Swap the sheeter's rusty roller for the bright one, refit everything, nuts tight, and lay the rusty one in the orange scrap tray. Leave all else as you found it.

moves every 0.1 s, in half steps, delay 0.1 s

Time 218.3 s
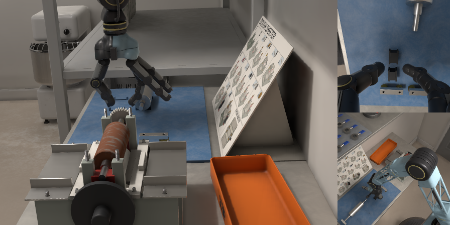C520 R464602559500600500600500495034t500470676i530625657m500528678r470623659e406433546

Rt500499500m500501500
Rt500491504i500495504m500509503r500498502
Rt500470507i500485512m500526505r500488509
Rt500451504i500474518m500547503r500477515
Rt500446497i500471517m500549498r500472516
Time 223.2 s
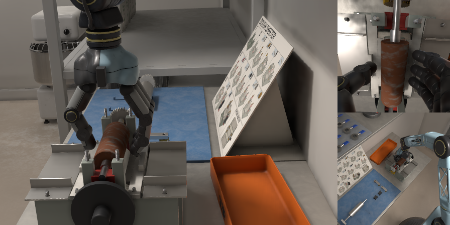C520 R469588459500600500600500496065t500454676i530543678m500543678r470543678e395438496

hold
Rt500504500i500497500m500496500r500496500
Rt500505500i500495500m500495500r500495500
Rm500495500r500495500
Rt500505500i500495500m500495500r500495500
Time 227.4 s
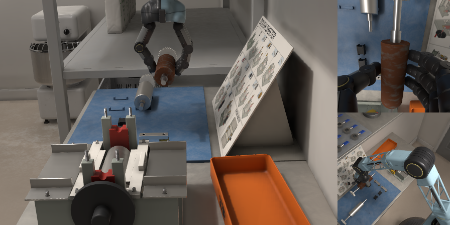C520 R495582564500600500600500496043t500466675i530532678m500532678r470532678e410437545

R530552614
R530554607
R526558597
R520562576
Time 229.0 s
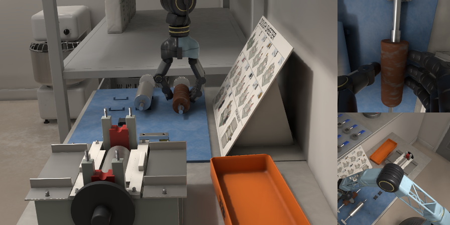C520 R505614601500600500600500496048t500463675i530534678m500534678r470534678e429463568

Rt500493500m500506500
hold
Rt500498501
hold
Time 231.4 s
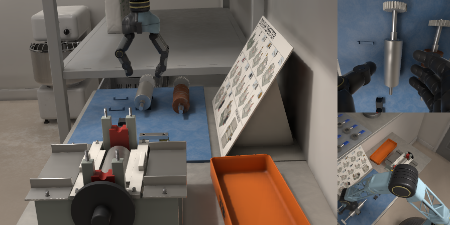C520 R477597611500600500600500496067t500454676i530544678m500544678r470544678e410441572

hold
hold
R499512498
R499526496
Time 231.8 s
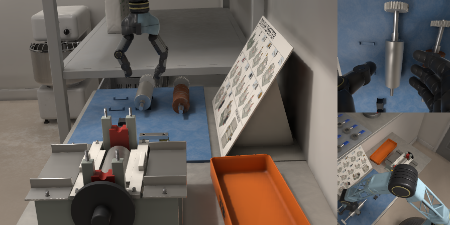C520 R477597611500600500600500496067t500454676i530544678m500544678r470544678e410441572

R499544493
R499554493
R499556493
R501548494
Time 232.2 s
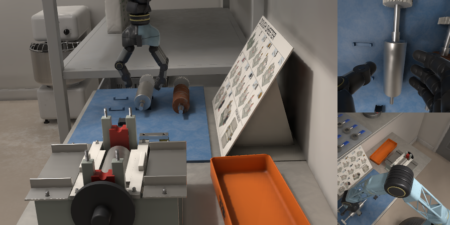C520 R477607610500600500600500496067t500454676i530544678m500544678r470544678e414446573

R501532494
R499518496
R500508497
hold
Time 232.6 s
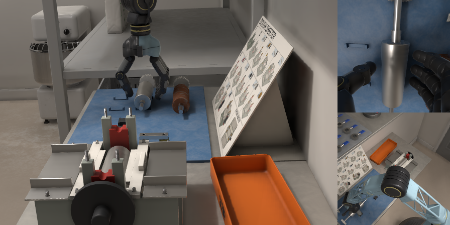C520 R477613609500600500600500496067t500454676i530544678m500544678r470544678e418450575

R500500500
Rt500502500i500498500m500498500r500498500
Rt500505500i500495500m500495500r500495500
hold
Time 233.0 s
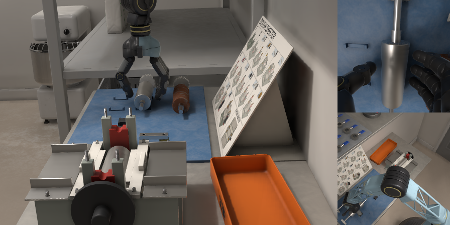C520 R477613609500600500600500496066t500454676i530544678m500543678r470544678e418450575

Rt500505500i500495500m500495500r500495500
Rt500505500i500495500m500495500r500495500
Rt500505500i500495500m500495500r500495500
Rt500505500i500495500m500495500r500494500
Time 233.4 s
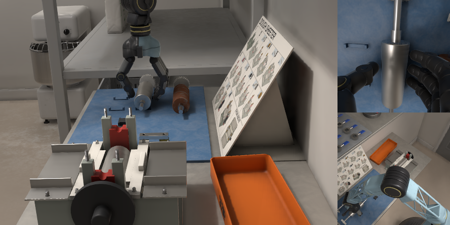C520 R477613609500600500600500496055t500459676i530538678m500538678r470538678e418450575

Rt500505500i500495500m500494500r500494500
Rt500505500i500495500m500494500r500494500
Rt500505500i500495500m500499500r500499500
Rt500510497i500495498m500495498r500494498
Rt500521493i500490497m500489497r500489497
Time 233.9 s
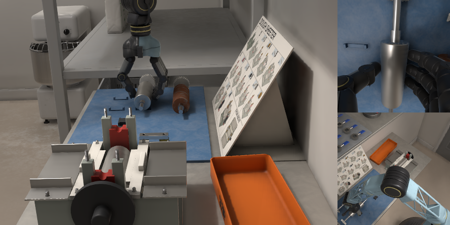C520 R477613609500600500600500496046t500464676i530533679m500534679r470534679e418450575

Rt500529489i500485495m500484495r500483495
Ri500485496m500484496
Rt500528490i500484496m500483495r500483495
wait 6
R500490500
R500478500
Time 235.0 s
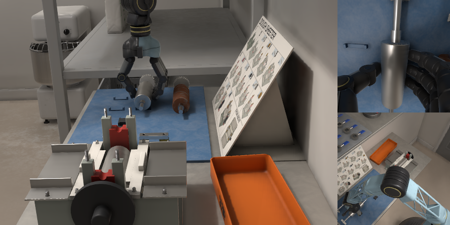C520 R477614609500600500600500496043t500466675i530533678m500533678r470533678e418450575

R500460500
R499442496
R499420483
R498410463
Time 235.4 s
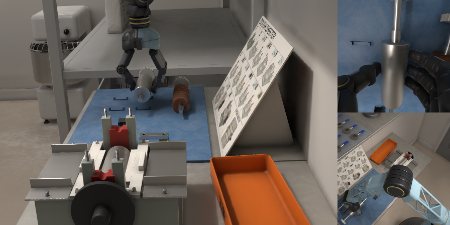C520 R477606609500600500600500496043t500466675i530533678m500533678r470533678e415447573

R495412430
R492424401
R494434384
R493440380
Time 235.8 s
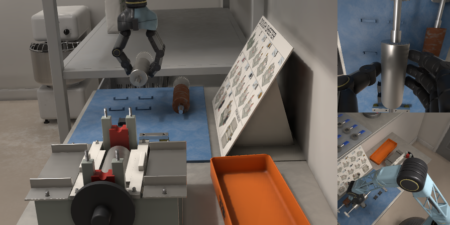C520 R476589593500600500600500496043t500466675i530533678m500533678r470533678e406435563

R492444378498500501500
R494446377
R492446375
R494446377
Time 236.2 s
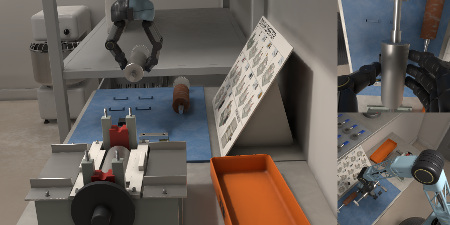C520 R475579568500600500600500496043t500466675i530533678m500533678r470533678e397427549

R491448377e461478442
R492450378
R492454375
R492458375
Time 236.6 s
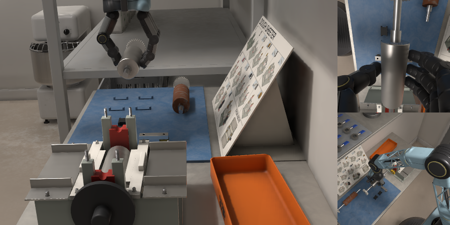C520 R473569542500600500600500496043t500466675i530533678m500533678r470533678e389422537

R493464373
R491468371
R491476371
R491482371499500498500
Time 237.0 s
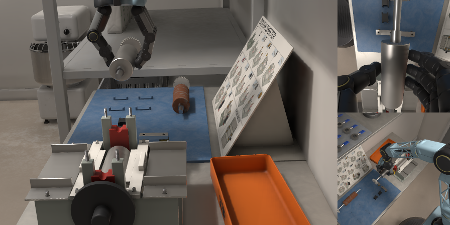C520 R472563515500600501600500496043t500466675i530533678m500533678r470533678e384420527

R492488368
R492492368
R492494368
R493498370
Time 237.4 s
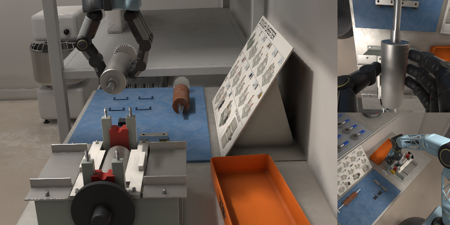C520 R471562487500600501600500496043t500466675i530533678m500533678r470533678e383422517

R491508371
R490526382
R495550420
R497570461
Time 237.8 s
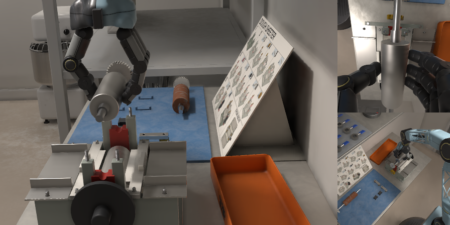C520 R469566462500600501600500496043t500466675i530533678m500533678r470533678e385428505

R499568493
R501556502
R500534503
R500518503
